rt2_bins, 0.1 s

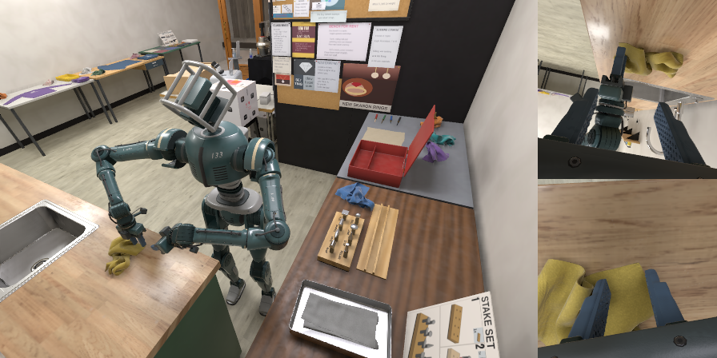R 344 -312 89, 0 0 -100, -5 100 0, 38. L 391 -92 237, -12 -82 -56, 99 -15 0, 60. Base. Camera 847 568 1005, -74 -30 -61, -33 94 -7

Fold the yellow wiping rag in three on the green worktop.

0 128 126 125 128 128 128 167 128 128 128 128 128 128 116 128 128 128
